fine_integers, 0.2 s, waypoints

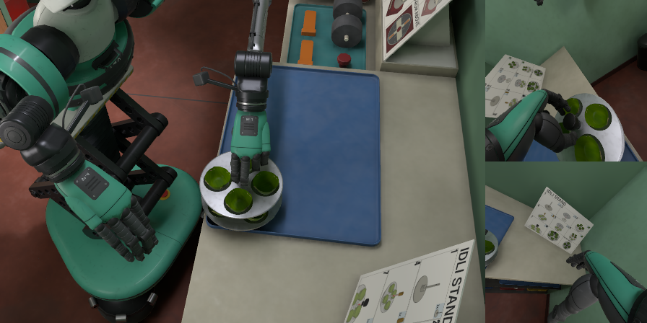R 447 -394 319, 0 0 -100, 99 -10 0, 96, tips 15 -12 123, 21 106 124, 4 106 125, -13 107 122, -28 104 102. L 508 -92 141, -1 0 -100, -38 92 1, 40, tips 15 -19 124, 23 -74 126, 6 -74 125, -10 -40 63, -22 -40 57. Base. Camera 827 -714 1073, -28 54 -79, 90 44 -1
44724,-39416,31892,-23288,-21033,29,9600,1496,-1204,12306,2110,10565,12424,396,10633,12532,-1253,10669,12163,-2814,10436,10223,50812,-9229,14075,6060,-30704,-43,3997,1509,-1904,12404,2346,-7419,12555,635,-7384,12480,-985,-4011,6270,-2177,-3977,5686,0,0,0

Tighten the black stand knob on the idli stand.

44719,-39451,31867,-23292,-21034,29,9600,1492,-1200,12307,2113,10562,12425,393,10631,12533,-1256,10666,12164,-2816,10434,10224,50708,-9265,14111,11806,-28979,-9,4015,1503,-1972,12407,2342,-7412,12557,634,-7389,12476,-987,-4013,6387,-2184,-3979,5814,-2,6,0
